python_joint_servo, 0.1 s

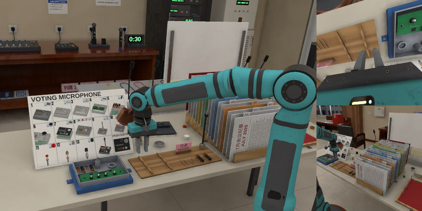R joints -57 -4 116 -2 69 37, 356 434 89, 1 -4 -100, -35 94 -4, 23. Base. Camera -783 507 737, 92 -10 -37, -9 -99 7
arm.servo_j([-0.987, -0.073, 2.025, -0.032, 1.213, 0.645])
arm.gripper.move(0.023)
base.move(0.000, 0.000, 0.000)

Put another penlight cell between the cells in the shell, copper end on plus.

arm.servo_j([-0.885, -0.149, 2.100, -0.064, 1.228, 0.554])
